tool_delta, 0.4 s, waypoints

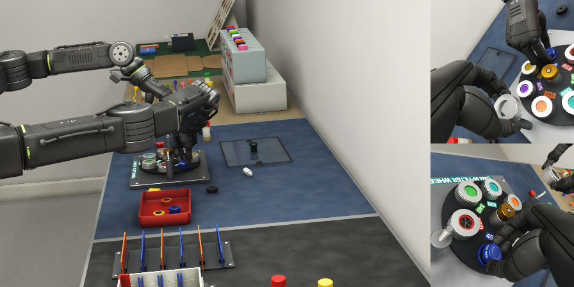R -117 564 1719, 0 100 0, -48 0 88, 18, tips 13 22 104, 20 53 105, 6 51 105, -8 36 47, -18 35 43. L -178 489 1838, 0 100 0, -96 0 29, 29, tips 13 -18 105, 20 -59 106, 5 -59 105, -9 -36 47, -18 -35 43. Base. Camera 604, -2 29 96, 100 7 0

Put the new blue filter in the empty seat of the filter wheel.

R501498494498490502482t501516495i499492497m500499500r500500500l500500500 L499500501500500500485t502481495i498509498m499509497r500500500l500500500 B500500500
